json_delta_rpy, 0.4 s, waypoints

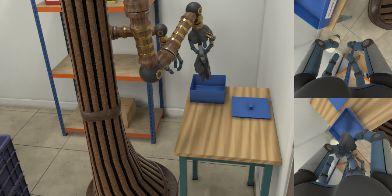R 507 78 309, 29 19 -94, -88 44 -19, 2, tips 0 -3 173, 64 0 179, -1 19 180, -64 0 179. L 388 304 128, 27 6 -96, -57 -79 -21, 45, tips 0 32 179, 32 0 179, 0 -32 179, -32 0 179. Base. Camera -151 -1576 1054, 16 85 -50, 97 -22 -7

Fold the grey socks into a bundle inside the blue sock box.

{"right": {"position": {"x": -2.4, "y": 24.2, "z": -0.8}, "rotation": {"roll": 1.1, "pitch": 0.1, "yaw": 2.8}, "grip": 0.00, "thumb": {"thumb_x": 0.0, "thumb_y": 5.8, "thumb_z": -3.6}, "index": {"index_x": 0.0, "index_y": 0.0, "index_z": 0.1}, "middle": {"middle_x": 1.1, "middle_y": -11.4, "middle_z": -5.6}, "ring": {"ring_x": -0.4, "ring_y": 0.0, "ring_z": 0.0}}, "left": {"position": {"x": -0.1, "y": -0.3, "z": 0.1}, "thumb": {"thumb_x": 0.0, "thumb_y": 0.1, "thumb_z": 0.0}, "index": {"index_x": 0.3, "index_y": 0.0, "index_z": 0.1}, "middle": {"middle_x": 0.0, "middle_y": -0.4, "middle_z": 0.1}, "ring": {"ring_x": -0.3, "ring_y": 0.0, "ring_z": 0.1}}}
